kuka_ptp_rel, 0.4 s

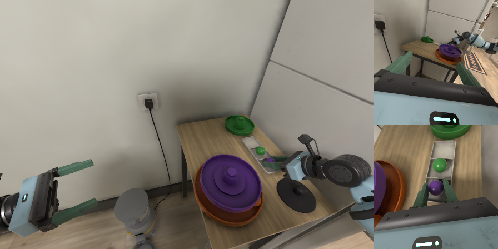R joints 54 49 -25 105 64 -57 168, 585 -276 30, 56 46 -69, 63 -78 0, 36. L joints -2 33 33 137 112 -54 123, 366 273 161, 60 -80 -7, -80 -60 0, 110. Torso joints 367. Base. Camera 213 10 498, 76 9 -64, 12 -99 0

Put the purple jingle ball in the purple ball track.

R: PTP_REL {A1 3.64, A2 2.29, A3 1.78, A4 6.42, A5 5.63, A6 -6.85, A7 0.61}
R: GRIP(30.5)
